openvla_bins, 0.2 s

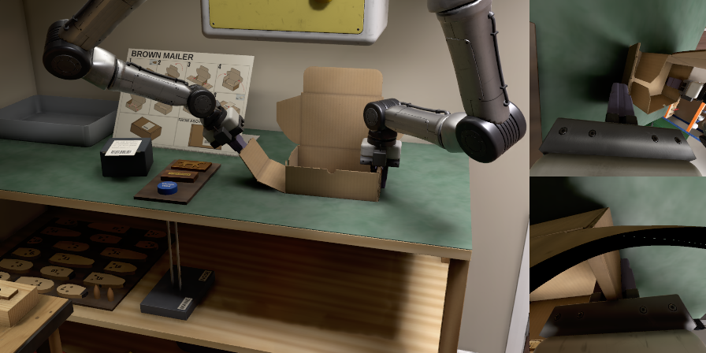R 287 11 1525, 1 92 39, 97 9 -23, 13. L -60 -75 1577, 60 64 49, 80 -46 -38, 0. Base. Camera 1468, -1 -92 -39

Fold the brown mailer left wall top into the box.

128 128 128 128 128 128 35 134 124 126 113 146 117 109 128 128 128
